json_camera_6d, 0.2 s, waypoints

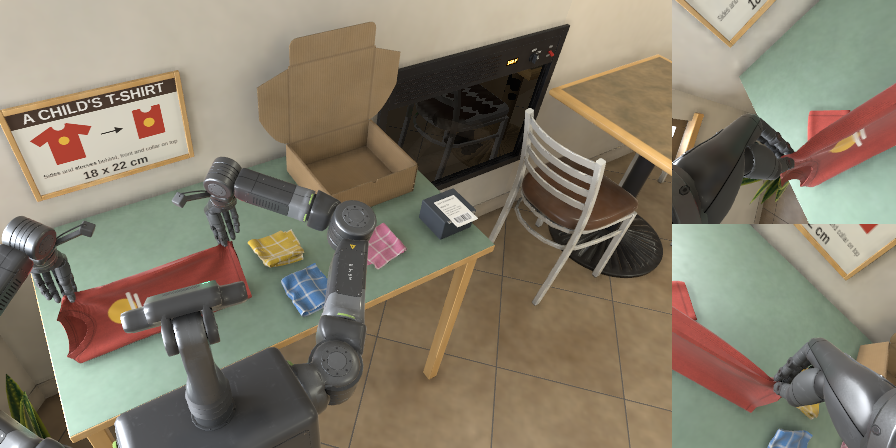R -285 40 1355, 14 88 45, -48 -34 81, 0, tips 15 38 125, 21 50 126, 4 50 125, -13 47 122, -28 49 110. L -599 158 1218, 14 88 45, 48 34 -81, 0, tips 15 -39 125, 22 -52 126, 4 -52 125, -13 -47 122, -27 -49 110. Base. Camera 1157, 4 -70 -71
{"right": {"position": [-0.285, 0.040, 1.355], "rotation": [-0.866, 0.328, -0.378, -0.481, -0.336, 0.810], "gripper": 0.000, "thumb": [0.015, 0.038, 0.125], "index": [0.021, 0.050, 0.126], "middle": [0.004, 0.050, 0.125], "ring": [-0.013, 0.047, 0.122], "little": [-0.028, 0.049, 0.110]}, "left": {"position": [-0.599, 0.158, 1.218], "rotation": [0.866, -0.334, 0.373, 0.479, 0.337, -0.810], "gripper": 0.000, "thumb": [0.015, -0.039, 0.125], "index": [0.022, -0.052, 0.126], "middle": [0.004, -0.052, 0.125], "ring": [-0.013, -0.047, 0.122], "little": [-0.027, -0.049, 0.110]}, "base": [0.000, 0.000, 0.000]}

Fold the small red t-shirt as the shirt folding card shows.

{"right": {"position": [-0.294, 0.041, 1.374], "rotation": [-0.870, 0.324, -0.372, -0.466, -0.289, 0.837], "gripper": 0.000, "thumb": [0.017, 0.057, 0.118], "index": [0.020, 0.040, 0.122], "middle": [0.005, 0.046, 0.123], "ring": [-0.013, 0.047, 0.122], "little": [-0.028, 0.049, 0.110]}, "left": {"position": [-0.607, 0.159, 1.238], "rotation": [0.866, -0.327, 0.379, 0.472, 0.285, -0.834], "gripper": 0.000, "thumb": [0.017, -0.061, 0.117], "index": [0.020, -0.039, 0.121], "middle": [0.004, -0.047, 0.123], "ring": [-0.013, -0.047, 0.122], "little": [-0.027, -0.049, 0.110]}, "base": [0.000, 0.000, 0.000]}
